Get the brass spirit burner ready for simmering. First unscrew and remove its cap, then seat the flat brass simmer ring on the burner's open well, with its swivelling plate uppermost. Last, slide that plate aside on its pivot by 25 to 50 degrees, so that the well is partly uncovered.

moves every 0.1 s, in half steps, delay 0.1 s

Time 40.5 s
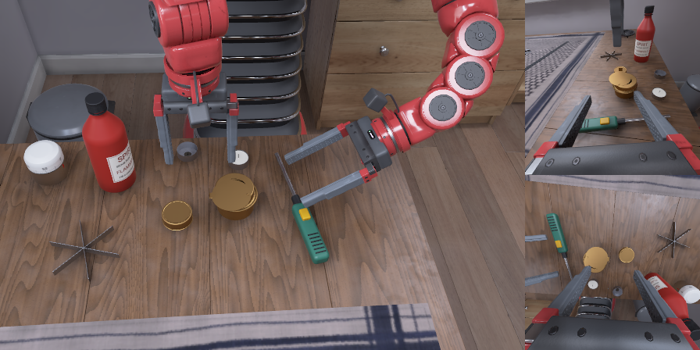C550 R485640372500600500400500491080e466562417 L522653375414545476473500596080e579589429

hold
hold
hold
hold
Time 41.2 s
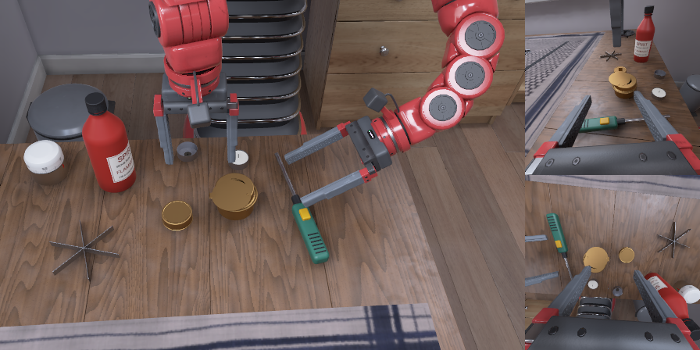C550 R485640372500600500400500491080e466562417 L522653375414545476473500596080e579589429

done
